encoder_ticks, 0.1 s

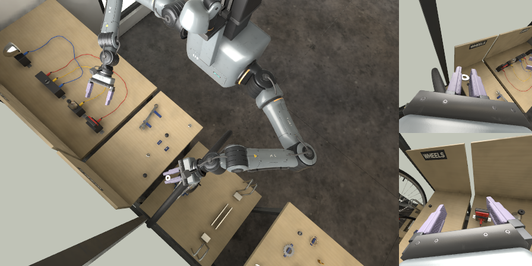R joints 14 85 -36 126 -10 -21 -98, 524 -314 305, 82 32 -48, 36 -93 0, 94. L joints 97 68 -79 116 -52 -4 -75, 583 223 498, 67 -47 -57, -57 -82 1, 21. Torso joints 568. Base. Camera 645 294 1458, -28 -10 -95, -66 74 11
2205,3012,1642,3479,1931,1814,931,94,3152,2818,1154,3364,1461,2006,1199,21,568,0,0,2048

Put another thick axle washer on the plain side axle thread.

2204,3012,1641,3480,1933,1813,931,94,3152,2819,1154,3364,1461,2006,1199,0,568,0,62,2048
